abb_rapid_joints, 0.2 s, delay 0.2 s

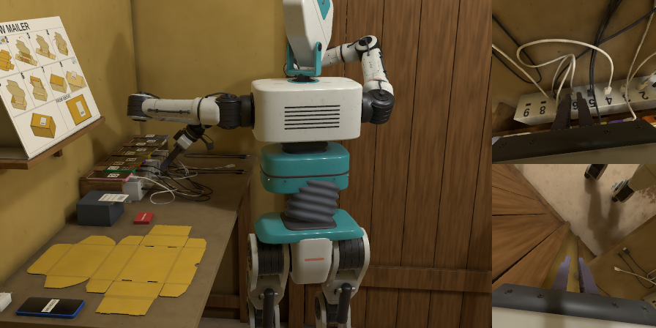R joints 121 12 -118 87 115 -65 39, 511 -22 153, 17 8 -98, -44 90 0, 20. L joints 91 69 -111 120 49 -101 131, 409 473 49, 16 65 -75, -97 24 0, 15. Torso joints 361. Base. Camera -1630 354 703, 95 -9 -31, -10 -99 -2
T_ROB_R: MoveAbsJ [120.7,12.3,-118.4,87.3,115.2,-64.7,39.2], vmax, fine, tool0;
T_ROB_R: g_MoveTo 19.7;
T_ROB_L: MoveAbsJ [91.5,68.8,-110.6,120.2,48.9,-100.6,130.6], vmax, fine, tool0;
T_ROB_L: g_MoveTo 14.7;
Set_torso [360.5];
Set_base [0.0,0.0,0.0];

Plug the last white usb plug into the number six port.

T_ROB_R: MoveAbsJ [120.6,11.9,-118.3,86.9,115.2,-64.9,39.2], vmax, fine, tool0;
T_ROB_L: MoveAbsJ [91.1,69.1,-111.4,119.0,46.7,-100.7,130.4], vmax, fine, tool0;
T_ROB_L: g_MoveTo 0.0;
Set_base [0.0,0.1,0.0];
